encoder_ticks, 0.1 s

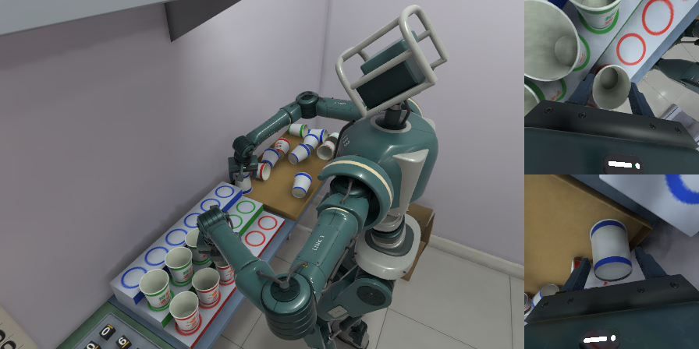R joints 87 4 -106 73 -107 85 -57, 533 -29 914, 24 -27 -93, 77 64 1, 80. L joints 86 94 -98 123 -86 68 -37, 339 361 952, 11 -25 -96, -90 -44 1, 59. Torso joints 433. Base. Camera -64 815 1703, 41 -69 -60, -86 -51 -1
3042,2099,848,2881,832,3013,1395,80,3030,3112,935,3442,1069,2822,1630,59,433,0,0,2048

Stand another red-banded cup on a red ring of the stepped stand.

3038,2098,844,2878,828,3008,1397,52,3024,3111,931,3440,1065,2813,1629,81,433,0,0,2048
